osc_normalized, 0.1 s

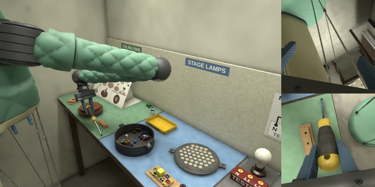R 450 -101 109, -15 -35 -92, -93 38 0, 32. L 244 279 -8, -16 -65 -74, 51 -70 50, 110. Base. Camera -295 -895 679, 79 47 -41, 50 -87 -2

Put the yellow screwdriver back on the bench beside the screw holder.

[0.015, 0.040, -0.077, 0.000, 0.000, 0.000, 0.47, 0.000, 0.000, 0.000, 0.000, 0.000, 0.000, -1.00, 0.000, 0.000, 0.000]
